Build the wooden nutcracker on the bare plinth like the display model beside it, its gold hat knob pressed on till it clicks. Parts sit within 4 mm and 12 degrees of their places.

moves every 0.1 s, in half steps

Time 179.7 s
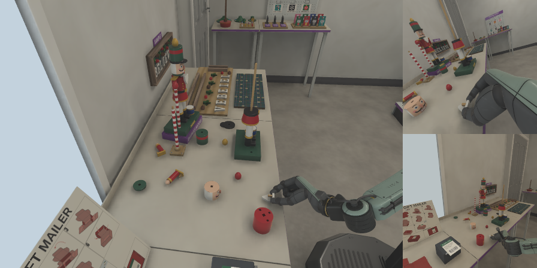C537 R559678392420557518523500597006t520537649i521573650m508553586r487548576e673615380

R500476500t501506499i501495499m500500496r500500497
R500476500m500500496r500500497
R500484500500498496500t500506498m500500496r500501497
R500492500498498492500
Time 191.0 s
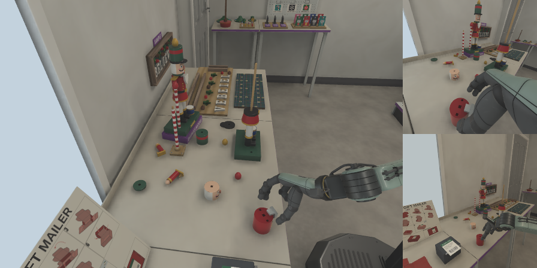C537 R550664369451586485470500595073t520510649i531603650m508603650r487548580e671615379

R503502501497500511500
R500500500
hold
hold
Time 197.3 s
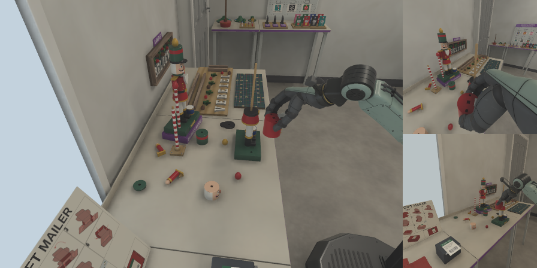C537 R557615421445583497496501600049t520520649i531588650m509589650r487551568e667615381

R524422564500512500500
R522422565502512499500
R521422568502512499500
R520424569500512500500
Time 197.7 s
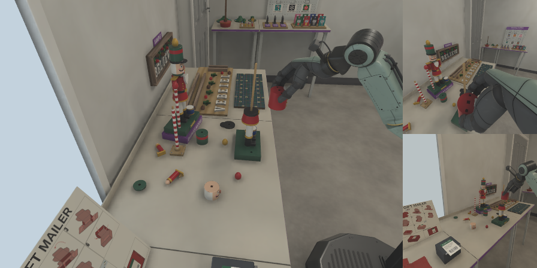C537 R562598436444583502505501600049t520520649i531588650m509589650r487551568e656613385

R513424570501514502500
R508426573503514501500t503522496m499489497r500501500
R503428576502514499500
R494434581500512500500
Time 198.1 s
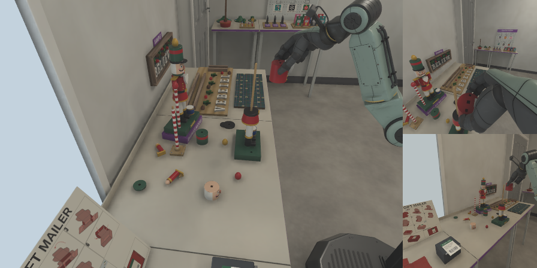C537 R564582452445583508514500599049t520520649i531588650m508589650r487551568e641608395

R484442579500512500500
R476454573500512500500
R474468560502510499500
R477482542503508501500
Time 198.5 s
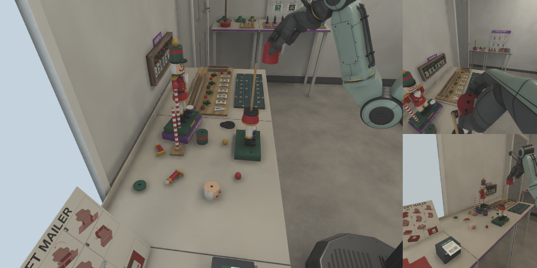C537 R559573468446583512522501598049t521520649i531588650m508589650r487552568e628600406

R485492522501506502500
R493498508
hold
hold
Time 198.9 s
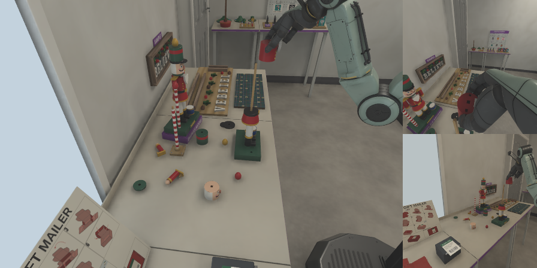C537 R558573470445583513524501597049t521520649i531588650m508589650r487552568e626599408

hold
hold
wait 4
R491498496502502499500
R482498492
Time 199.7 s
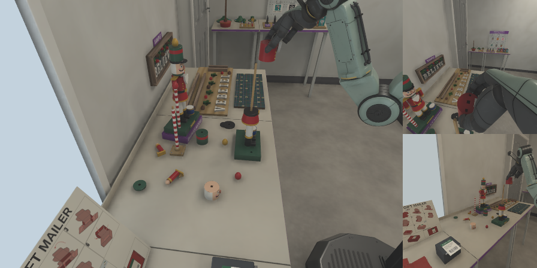C537 R557573470446583514524500597049t521520649i531588650m508589650r487552568e626599407

R471500489502502499500
R465498487502502499500
R465498487502500499500
R474500489502500499500
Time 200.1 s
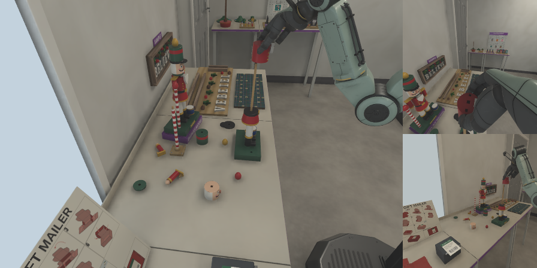C537 R550572467447583515525499597049t521520649i531588650m508589650r487552568e622597406

R483502493t501522497
R491504496503502501500
R497508499
R500510500500500500500
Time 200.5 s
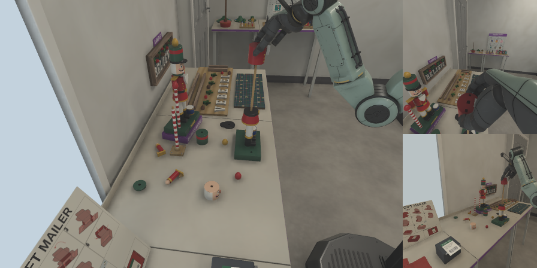C537 R547574466447583517526497596049t520520649i531588650m508589650r487552568e622597404

R502510499
R502508499
R500504500
hold
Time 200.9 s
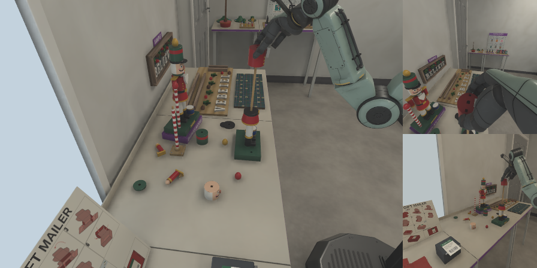C537 R548576466447583516526498597049t520520649i531588650m508589650r487552568e623598404

hold
R502508499
R502520499
R500534500
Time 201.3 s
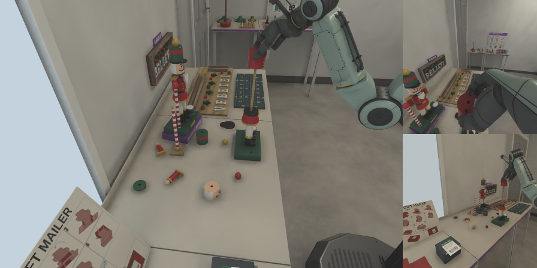C537 R548578466447583516526498597049t520520649i531588650m508589650r487552568e624599403

R500542500
R500548500
R502552499
R502556499
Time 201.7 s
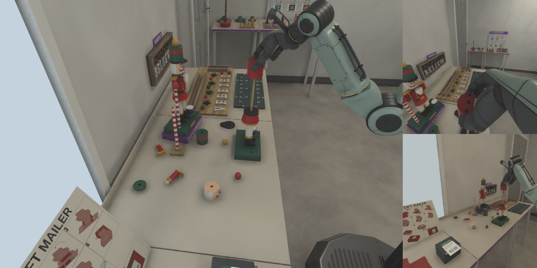C537 R548588466447583516526498597049t520520649i531588650m508589650r487552568e630603400

R500556500
R500554500t500522496m500490498
R500552500
R500554500
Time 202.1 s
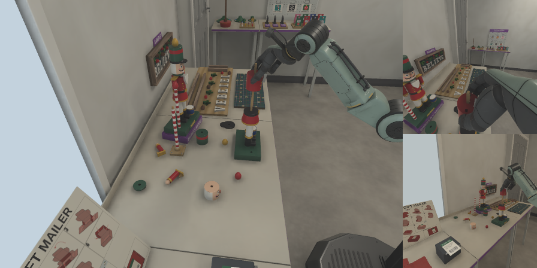C537 R548600466447583516526498597049t520520649i531588650m508589650r487552568e637606397

R500554500
R502554499
R503552501
R501552502
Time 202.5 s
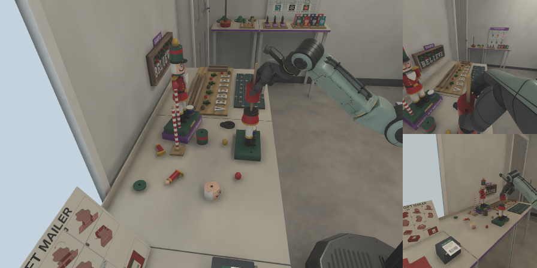C537 R548612466447583516526498597049t520520649i531588650m508589650r487552568e642609395

R500550500
R500542500
R500532500
R500524500
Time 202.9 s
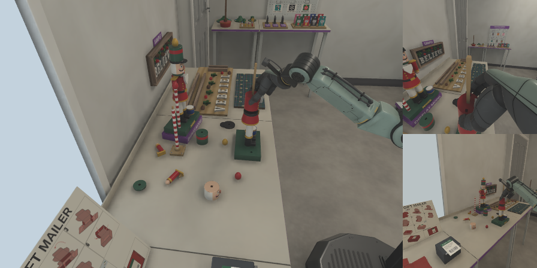C537 R548622466447583516526498597049t520520649i531588650m508589650r487552568e646610393

R500514500
R500506500
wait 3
Rt500511499i499494499m500494499
Rt501500500i500499500m500499500
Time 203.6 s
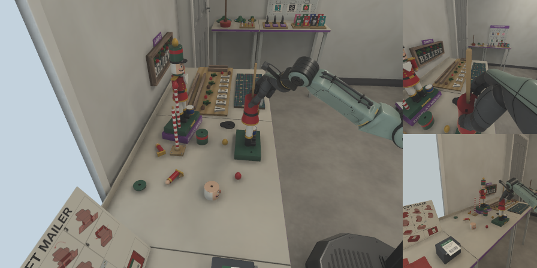C537 R548624466447583516526498597050t520520649i531588650m508590650r487552568e646610393

Rt500499500i500501500m500501500
hold
Rt499500500i500501500m500501500
Ri500501500m500501500
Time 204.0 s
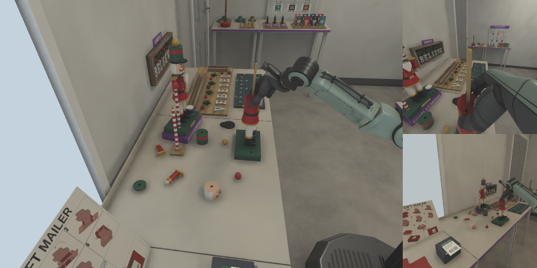C537 R548624466447583516526498597054t520518649i531590650m508591650r487552568e646610393

Rt500496500i500505500m500505500r500500501
Rt500494500i500509500m500507500r500498505
Rt500496500i500506500r500499506
Rt500500499r500499506
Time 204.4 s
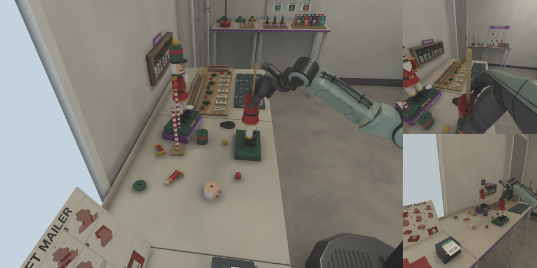C537 R548624466447583516526497597066t520513649i531598650m508598650r487550573e646610393

Rr500499506
Rr500498505
R506492499m500500499r500499504
R511480496
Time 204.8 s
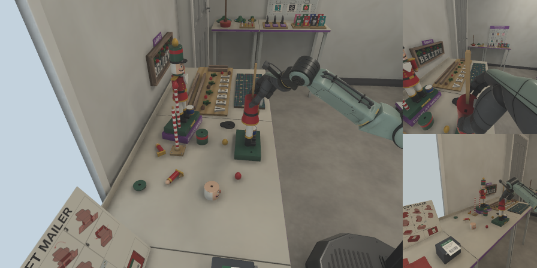C537 R548623466447583517526497597064t520515648i531598650m508598650r487548579e647610393

R521468493
R529454491
R530454493
R524464494
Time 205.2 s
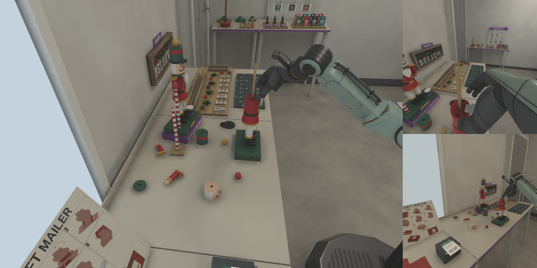C537 R554614464447583517526497597064t520515648i531598650m508598649r487549580e648611392

R514478497
hold
R500500500
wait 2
Rt499499501i499501500m500499500
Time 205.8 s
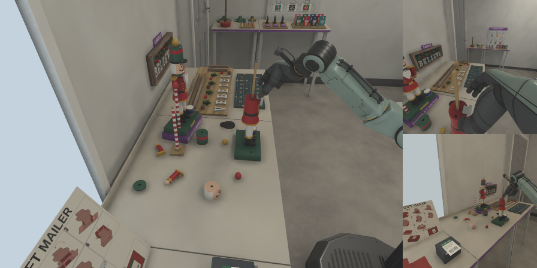C537 R555612464447583517526497597064t520514648i531598650m508598649r487549580e648611392

Rt499493501i497508501m499487497
Rt500484501i494517501m498469479
Rt500478499i491522498m499462457
Rt501481498i493516497m501472454
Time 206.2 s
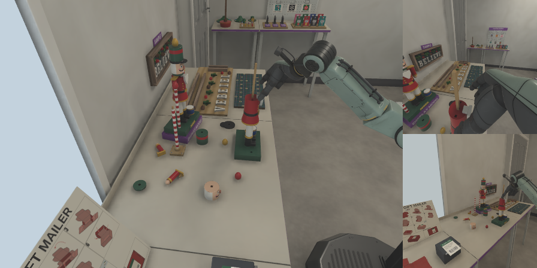C537 R555612464447583516526497597076t519494649i523619650m507559615r487549580e648611392

Rt500489498i495509497m501487470
Ri498504499m501496488
Rm500499492
Rm500500494
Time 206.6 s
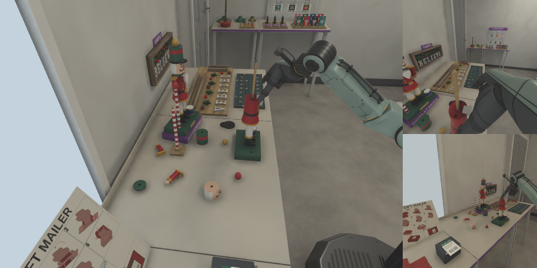C537 R555612464447583517526497597083t519487647i520625648m508552592r487549580e648611392

hold
hold
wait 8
R501496497498496496500t500507501i500493501
R501492490499490494500t500510501i500489501
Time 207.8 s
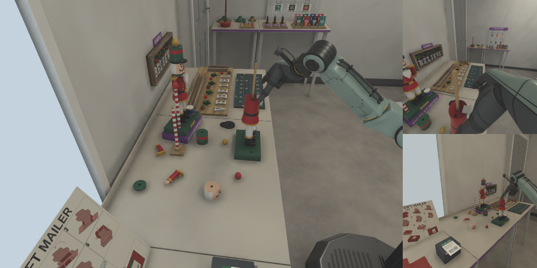C537 R555612464448584515525498597079t519489648i520623649m508552590r487549580e648611392

R502488471499484489500t500512501i500488501
R503490451497480486500t500511500i500490500
R497498433496476484500t500510500i500490500
R493510424497470481500t500510500i500490500
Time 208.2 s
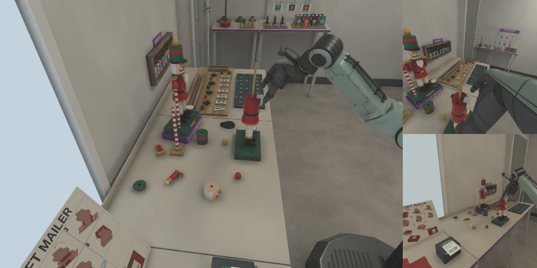C537 R556610454454589507510498599056t520504649i520607650m508552590r487549580e648611391

R488526424498468480500t500511500i500490500
R483538432499468482500t500511500i500490500
R476552440500468484500t500510500i500489500
R472562445501466486500t500510500i500489500
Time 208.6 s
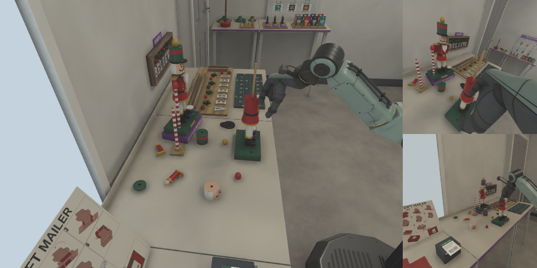C537 R552619438467594497486498599036t520518649i520594650m508552590r487549580e650612388

R471572447502466487500t500509500i500496500
R469578448502468487500t500502500i500496500
R470582450502468487500t500503500i500496500
R470584450503466489500t500501500i500499500
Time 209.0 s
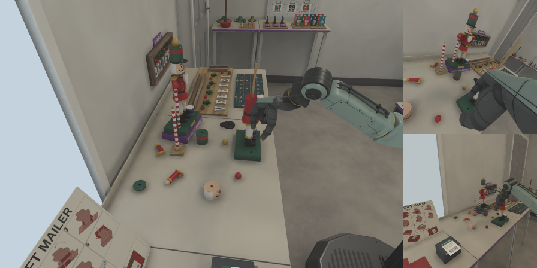C537 R546636426479597492461499592026t519524649i520587650m508552590r487549580e652612385

R471586452506466490500t500508499i500493499m500500498r500500498
R474586453506468490500t500502500i499499500m500501500r500499500
R478578455506472490500t500506499i500495499m500500499r500500499
R483566464505476493500t500498500i500501500m500500501r500500501
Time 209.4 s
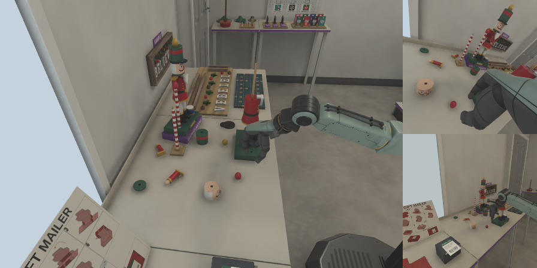C537 R541654416490599493440500580019t519529648i520584649m508552588r487548579e652612384

R488548474504482495500m500500501
R491530484504488498500i499502501
R496514493500494500500
hold
